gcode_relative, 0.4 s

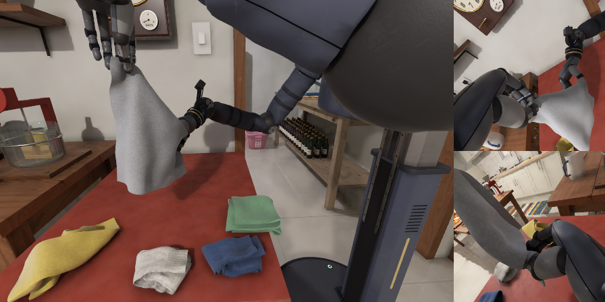R 545 31 981, -18 87 -45, 98 21 2, 0, tips 16 42 122, 21 57 125, 4 56 124, -13 52 121, -28 54 109. L 584 153 1180, 15 -24 -96, -22 94 -27, 0, tips 19 -43 122, 21 -59 126, 4 -56 125, -12 -52 121, -28 -53 109. Base. Camera 417 548 1161, -1 -94 -35, -100 2 -3

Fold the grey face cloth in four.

T1 G91 G1 X16.2 Y-21.7 Z14.0 A-11.0 B-8.0 C-1.2 S0.0
T2 G91 G1 X1.2 Y21.9 Z-25.0 A-1.8 B1.7 C13.2 S0.0
